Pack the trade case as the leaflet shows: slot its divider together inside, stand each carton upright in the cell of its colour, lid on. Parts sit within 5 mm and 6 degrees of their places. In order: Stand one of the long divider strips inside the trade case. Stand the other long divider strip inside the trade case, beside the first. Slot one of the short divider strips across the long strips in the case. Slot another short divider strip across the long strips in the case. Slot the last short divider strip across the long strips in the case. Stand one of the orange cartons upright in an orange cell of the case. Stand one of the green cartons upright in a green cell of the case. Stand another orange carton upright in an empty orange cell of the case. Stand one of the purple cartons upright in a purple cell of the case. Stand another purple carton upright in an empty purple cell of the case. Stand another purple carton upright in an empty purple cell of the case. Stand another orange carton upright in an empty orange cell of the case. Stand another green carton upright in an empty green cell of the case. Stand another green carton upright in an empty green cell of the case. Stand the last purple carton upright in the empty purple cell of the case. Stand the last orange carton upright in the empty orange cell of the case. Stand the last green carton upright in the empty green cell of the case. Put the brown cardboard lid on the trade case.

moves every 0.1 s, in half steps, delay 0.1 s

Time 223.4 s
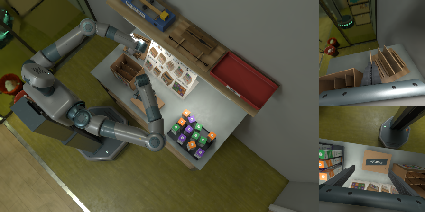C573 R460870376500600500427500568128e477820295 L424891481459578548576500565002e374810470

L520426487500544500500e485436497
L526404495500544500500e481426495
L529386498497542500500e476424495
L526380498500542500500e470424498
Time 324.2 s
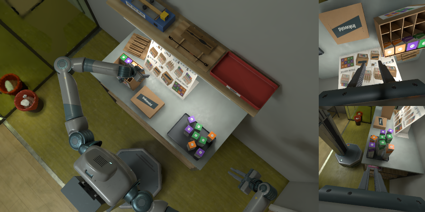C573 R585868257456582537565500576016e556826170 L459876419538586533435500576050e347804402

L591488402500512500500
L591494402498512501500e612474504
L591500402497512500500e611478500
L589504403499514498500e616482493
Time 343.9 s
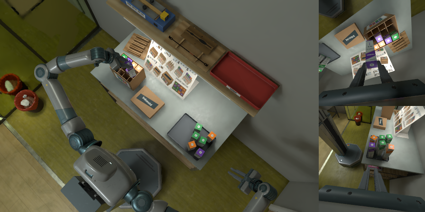C573 R585868257456582537565500576016e556826170 L431839424544587523453500588040e321803391

L409510598500462500500e470524488
L413516593500464500500
L419518585501466502500
L439518565503474500500
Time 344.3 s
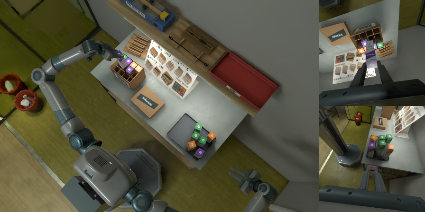C573 R585868257456582537565500576016e556826170 L415841442537587532433501575040e315808389

L459518542503482500500
L480512520
L491504507
hold
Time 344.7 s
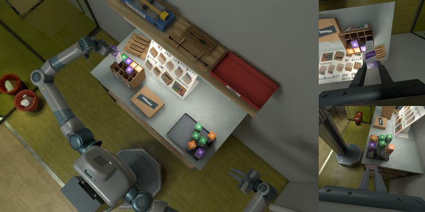C573 R585868257456582537565500576016e556826170 L407844452533587538424500565040e313811388

hold
hold
L501508494500498500500
L500520490502498499500
L496534488505498496500
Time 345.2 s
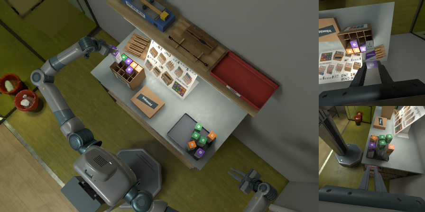C573 R585868257456582537565500576016e556826170 L407845452532587538424500565040e313811388

L491542489508500494500
L487546490509500493500
L485546491509500493500
L489540493508500494500
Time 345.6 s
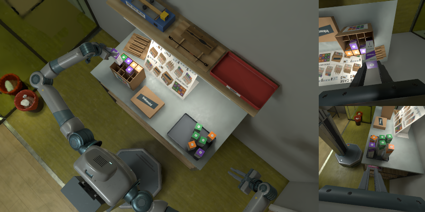C573 R585868257456582537565500576016e556826170 L406852450534584542424499564040e308816386

L495532496
L496520495
L494514492
L493508491
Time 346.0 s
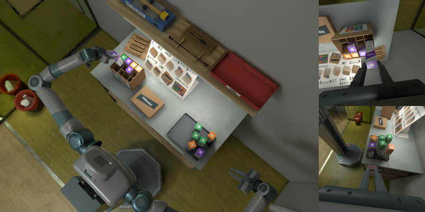C573 R585868257456582537565500576016e556826170 L405859449536582545423499564040e305820383

L490508490
L492508493
L496510495
hold
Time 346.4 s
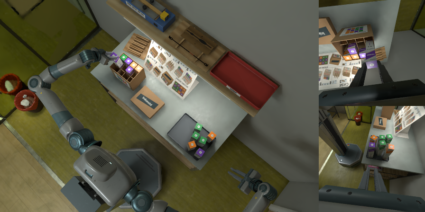C573 R585868257456582537565500576016e556826170 L403861448537582545423499564040e303821382

hold
hold
hold
L501510502497500502500
L506524508494500505500
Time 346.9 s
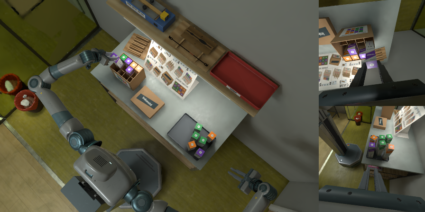C573 R585868257456582537565500576016e556826170 L404862448537581545423499564040e303822382

L513542513489500509500
L515554516487500510500
L513566513491500507500e529486521
L505572506e517498512
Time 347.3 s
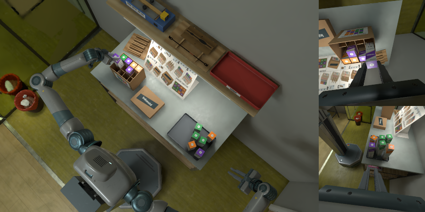C573 R585868257456582537565500576016e556826170 L406869450533585540424499564040e307820385

L500570500e506504505
L498564497
L498550497
L497534500
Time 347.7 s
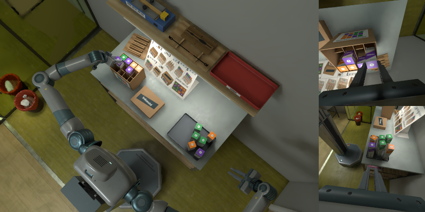C573 R585868257456582537565500576016e556825170 L407882451532587538423499564040e309820387

L499518498
L499506498500500500507
hold
hold
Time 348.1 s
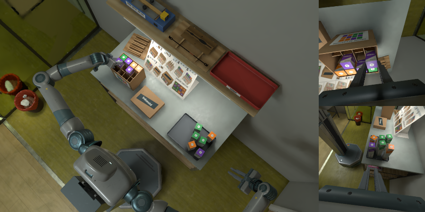C573 R585868257456582537565500576016e556825170 L407886451532587538424499564047e309821387

hold
hold
hold
L499486496
L504472489500504500500
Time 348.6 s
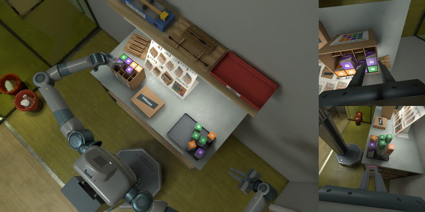C573 R585868257456582537565500576016e556825170 L407886451532587538424499564047e309821387

L522464470500512500500
L544466448500520500500
L564468425500530500500
L577472410500536500500e524476514
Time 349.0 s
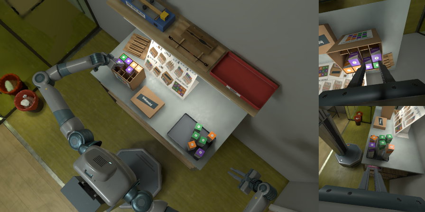C573 R584868257456582537565500576016e556825170 L412881445535587536429499571047e310820387

L582474401499540498500
L584474399499540498500
L583478398499540498500
L584480397500540500500
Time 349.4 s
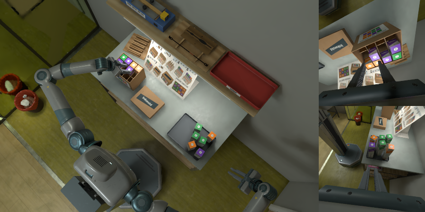C573 R585868257456582537565500576016e556826170 L427876428542587526448499586047e314816390

L584482397500540500500e556464527
L584482397499542498503
L583482398499542498500
L581486396497540500500
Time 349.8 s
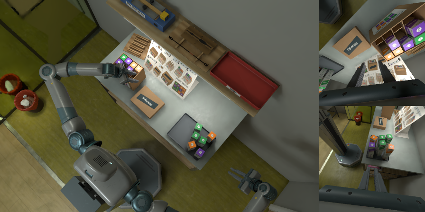C573 R585868257456582537565500576016e556826170 L443873409548587515472499596050e324810394

L581490396499540498500e586466527
L581492396500540500500e591464526
L581496396500540500500e597466524
L581498396499540498503e604472520
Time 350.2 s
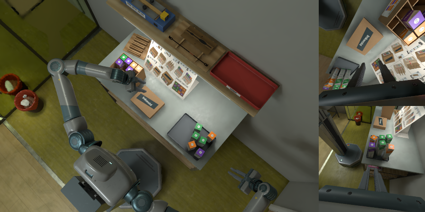C573 R585868257456582537565500576016e556826170 L458871391550587503496499600050e338804399

L581500396499540498500
L580500397499540498500
L578502399499538498500
L578502399499538498500e618490505
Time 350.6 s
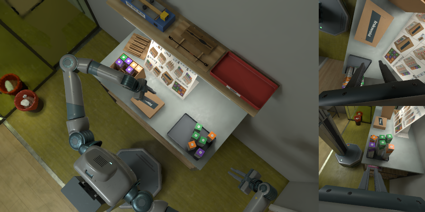C573 R585868256456582537565500576016e556825170 L473872372548587490521499598053e358799403

L578504399499538498500e623490498
L577504397499540498500e626498493
L577506397499540498500e625504489
L577508397499540498500
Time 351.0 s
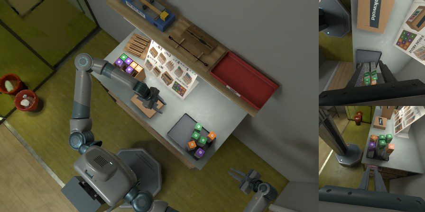C573 R585868256456582537565500576016e556826170 L488873353544587478545500590053e379797403

L577510400499538498500
L577512400500538500500
L577512400500538500500e625524466
L575512398499540498500e626528457
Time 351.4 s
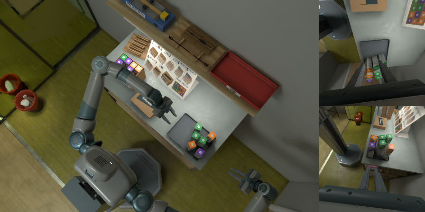C573 R585868256456582537565500576016e556826170 L503875335537587468565500576053e402800399

L574512400499540498500e621536454
L575514401500540497500e616538448
L575516401500538497500e619546438
L574518402499538498500e616548430
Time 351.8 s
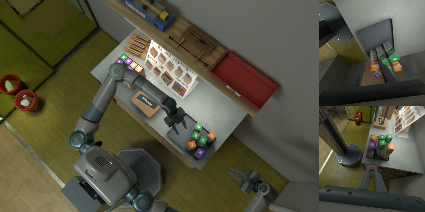C573 R585868256456582537565500576016e555825170 L517878317528587459582500557053e425805391

L570518408499536498500e608546427
L562520417499532498500
L547518436500524497500
L530516457500516497500
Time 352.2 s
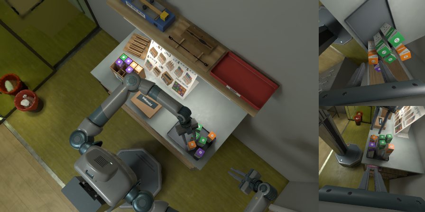C573 R585868256456582537565500576016e555825170 L530882301518587453593501537053e444813378

L514510479
hold
L499498498500500500500
hold
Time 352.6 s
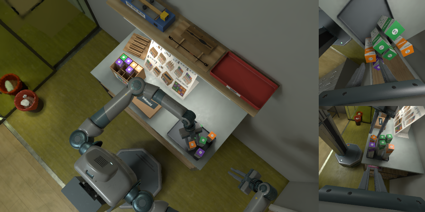C573 R585868257456582537565500576016e555825170 L534884297516587453595500532053e450816373

hold
L496510501499502498500
L492524503
L492532503
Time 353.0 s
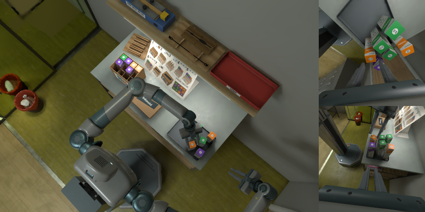C573 R585868256456582537565500576016e555825170 L534885296516586452595500531053e450817373

L494528502502502499500
L494518499
L496508498
hold
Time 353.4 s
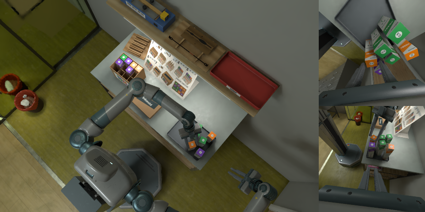C573 R585868257456582537565500576016e555825170 L533890297515587452595500530053e450821373

L496498501500500500485
L496498501
hold
hold
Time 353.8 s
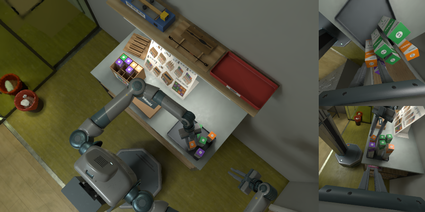C573 R585868256456582537565500576016e555825170 L533890297515587452595500530041e450821373

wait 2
L497486500e502488496
L496470501
L492448499500498500500
L481432502
L456418509500496500500
